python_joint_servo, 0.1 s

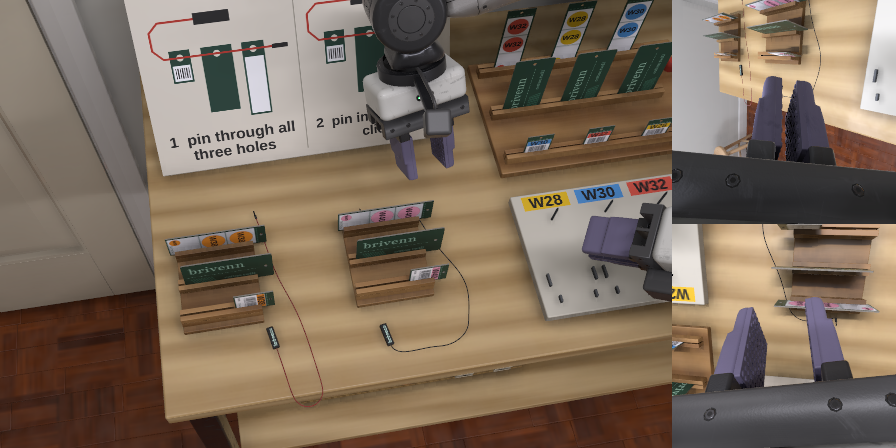R joints 10 -10 -1 68 19 -84 78, 423 -61 151, -12 47 -88, 98 20 -2, 32. L joints -25 16 -28 99 29 -16 77, 274 78 176, 64 -53 -56, -62 9 -78, 8. Torso joints 751. Base. Camera 609 380 884, -9 -45 -89, -99 17 2
right.servo_j([0.169, -0.166, -0.016, 1.183, 0.335, -1.463, 1.370])
right.gripper.move(0.032)
left.servo_j([-0.432, 0.274, -0.486, 1.720, 0.501, -0.275, 1.353])
left.gripper.move(0.008)
torso.move(0.751)
base.move(0.000, 0.000, 0.000)

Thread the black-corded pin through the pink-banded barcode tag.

right.servo_j([0.187, -0.164, -0.035, 1.078, 0.360, -1.403, 1.280])
left.servo_j([-0.416, 0.302, -0.502, 1.718, 0.683, -0.348, 1.471])
left.gripper.move(0.009)
